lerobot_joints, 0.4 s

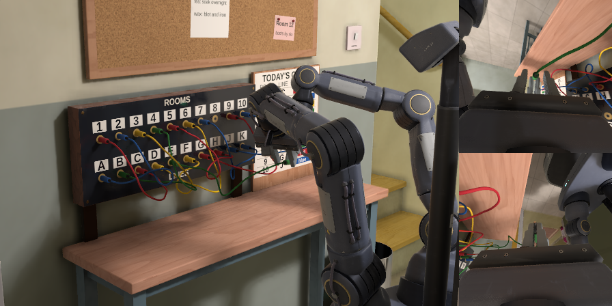R joints -11 28 39 66 -6 94 -64, 396 27 199, -17 42 -89, -93 -38 0, 5. L joints -1 -4 23 94 11 71 -48, 376 75 207, 23 -57 -79, 92 38 -1, 33. Torso joints 255. Base. Camera -704 1314 630, 70 -67 -24, -69 -72 0
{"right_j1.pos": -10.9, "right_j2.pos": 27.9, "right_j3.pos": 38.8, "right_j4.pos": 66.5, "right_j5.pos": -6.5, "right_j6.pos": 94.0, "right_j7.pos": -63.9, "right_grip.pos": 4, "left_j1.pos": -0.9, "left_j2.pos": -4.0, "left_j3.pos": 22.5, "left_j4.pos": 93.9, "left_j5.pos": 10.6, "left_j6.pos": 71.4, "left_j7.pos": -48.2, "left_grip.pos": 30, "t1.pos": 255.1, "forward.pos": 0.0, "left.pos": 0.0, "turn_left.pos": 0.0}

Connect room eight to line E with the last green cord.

{"right_j1.pos": -10.9, "right_j2.pos": 27.9, "right_j3.pos": 38.8, "right_j4.pos": 66.5, "right_j5.pos": -6.5, "right_j6.pos": 94.0, "right_j7.pos": -64.0, "right_grip.pos": 0, "left_j1.pos": -1.3, "left_j2.pos": -3.1, "left_j3.pos": 23.2, "left_j4.pos": 94.4, "left_j5.pos": 9.8, "left_j6.pos": 69.8, "left_j7.pos": -47.3, "left_grip.pos": 30, "t1.pos": 255.1, "forward.pos": 0.1, "left.pos": -0.1, "turn_left.pos": 0.0}
